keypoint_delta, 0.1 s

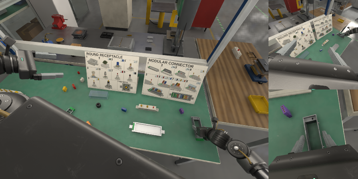R 434 793 261, 3 83 56, 100 0 -5, 61. L -336 353 385, 71 49 50, 51 13 -85, 110. Base. Head 27 54. Camera 826, 0 81 59, 100 0 0

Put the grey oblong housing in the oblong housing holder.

R500507500500500500500500500 L500500500
